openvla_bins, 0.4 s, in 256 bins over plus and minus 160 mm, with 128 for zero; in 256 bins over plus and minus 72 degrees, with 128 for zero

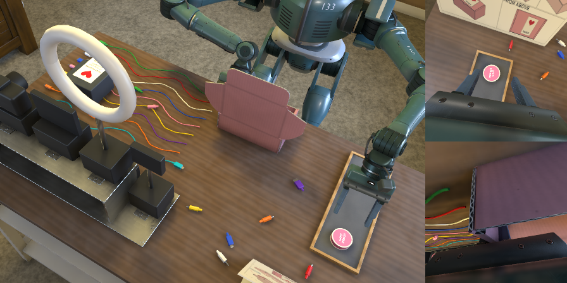R 44 -99 1319, -32 89 32, 89 40 -23, 9. L 357 188 1013, -29 89 36, -90 -38 22, 70. Base. Camera 1007, 6 -61 -79

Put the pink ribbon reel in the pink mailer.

128 128 128 128 128 128 17 128 142 134 128 126 126 161 128 128 128
